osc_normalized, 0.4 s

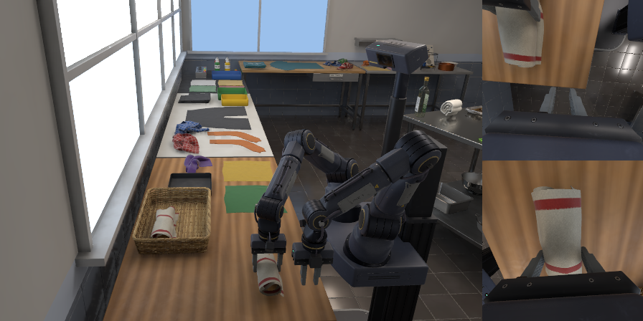R 428 215 59, 0 0 -100, 100 -2 0, 69. L 323 359 122, 0 0 -100, -100 0 0, 26. Base. Camera 613 1289 905, -8 -92 -39, -100 7 2

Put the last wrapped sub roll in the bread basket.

[0.120, -0.285, 0.216, 0.002, -0.035, 0.000, -0.21, 0.000, 0.000, 0.000, 0.000, 0.000, 0.000, 0.52, 0.000, 0.000, 0.000]
